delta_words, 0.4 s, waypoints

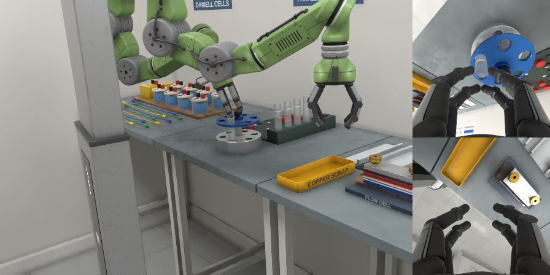R 279 302 1065, 0 100 0, 97 0 -24, 42, tips 19 -28 146, 18 29 146, -18 29 147, -18 -29 147. L 67 362 1499, 34 94 1, 3 -3 100, 23, tips 18 19 147, 18 -20 146, -18 -8 142, -18 8 142. Base. Camera 508, -2 29 96, 100 8 0

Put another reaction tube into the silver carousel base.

R right 0 open 1t500501500i500500500m500500500r500500500 L right 27 up 28 away 15 tipaway 0 open 13t500506500i500494500m500485503r500515503 B500500500
